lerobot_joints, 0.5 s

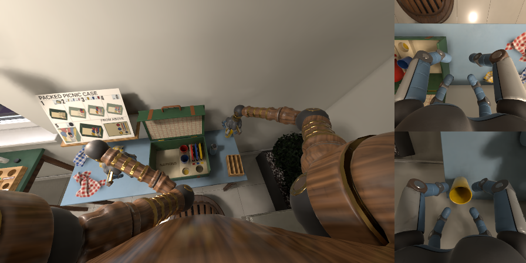R joints 50 68 -122 72 72 -50 -12, 702 -381 111, 10 1 -100, 67 74 7, 81, tips 0 -51 179, 50 0 179, 0 50 178, -51 0 179. L joints 106 -31 -64 134 -30 -115 -105, 389 375 298, 0 0 -100, -71 70 0, 65, tips 0 42 179, 42 0 179, 0 -42 179, -42 0 179. Torso joints 633. Base. Camera 106 -12 1083, 53 -7 -84, -13 -99 0
{"right_j1.pos": 49.6, "right_j2.pos": 68.0, "right_j3.pos": -121.6, "right_j4.pos": 71.8, "right_j5.pos": 71.5, "right_j6.pos": -49.7, "right_j7.pos": -12.1, "right_grip.pos": 42, "right_thumb_x.pos": 0.0, "right_thumb_y.pos": -50.7, "right_thumb_z.pos": 178.8, "right_index_x.pos": 50.4, "right_index_y.pos": -0.4, "right_index_z.pos": 178.7, "right_middle_x.pos": -0.1, "right_middle_y.pos": 50.3, "right_middle_z.pos": 178.4, "right_ring_x.pos": -50.8, "right_ring_y.pos": -0.2, "right_ring_z.pos": 178.8, "left_j1.pos": 106.4, "left_j2.pos": -30.7, "left_j3.pos": -63.6, "left_j4.pos": 133.7, "left_j5.pos": -30.4, "left_j6.pos": -115.3, "left_j7.pos": -105.4, "left_grip.pos": 33, "left_thumb_x.pos": 0.0, "left_thumb_y.pos": 42.2, "left_thumb_z.pos": 178.8, "left_index_x.pos": 41.9, "left_index_y.pos": 0.0, "left_index_z.pos": 178.9, "left_middle_x.pos": 0.0, "left_middle_y.pos": -42.2, "left_middle_z.pos": 178.9, "left_ring_x.pos": -42.3, "left_ring_y.pos": 0.0, "left_ring_z.pos": 178.9, "t1.pos": 632.6, "forward.pos": 0.0, "left.pos": 0.0, "turn_left.pos": 0.0}

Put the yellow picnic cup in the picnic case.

{"right_j1.pos": 47.7, "right_j2.pos": 64.7, "right_j3.pos": -121.8, "right_j4.pos": 66.1, "right_j5.pos": 71.2, "right_j6.pos": -47.2, "right_j7.pos": -14.2, "right_grip.pos": 42, "right_thumb_x.pos": 0.0, "right_thumb_y.pos": -50.4, "right_thumb_z.pos": 178.7, "right_index_x.pos": 50.5, "right_index_y.pos": -0.4, "right_index_z.pos": 178.6, "right_middle_x.pos": -0.1, "right_middle_y.pos": 50.4, "right_middle_z.pos": 178.3, "right_ring_x.pos": -50.8, "right_ring_y.pos": -0.2, "right_ring_z.pos": 178.8, "left_j1.pos": 106.4, "left_j2.pos": -30.7, "left_j3.pos": -63.6, "left_j4.pos": 133.7, "left_j5.pos": -30.5, "left_j6.pos": -115.3, "left_j7.pos": -105.4, "left_grip.pos": 33, "left_thumb_x.pos": 0.0, "left_thumb_y.pos": 42.4, "left_thumb_z.pos": 178.8, "left_index_x.pos": 42.3, "left_index_y.pos": 0.0, "left_index_z.pos": 179.2, "left_middle_x.pos": 0.0, "left_middle_y.pos": -42.7, "left_middle_z.pos": 179.2, "left_ring_x.pos": -42.8, "left_ring_y.pos": 0.0, "left_ring_z.pos": 179.2, "t1.pos": 632.6, "forward.pos": 0.0, "left.pos": 0.1, "turn_left.pos": 0.0}
